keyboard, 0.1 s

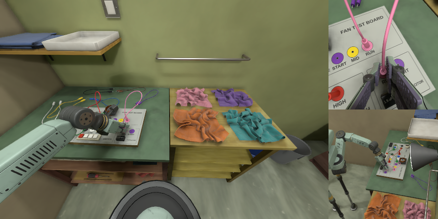R -212 461 354, 24 84 48, 88 1 -47, 12. Base. Camera 518, 0 69 73, 100 0 0

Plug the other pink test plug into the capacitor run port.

> f3 x5
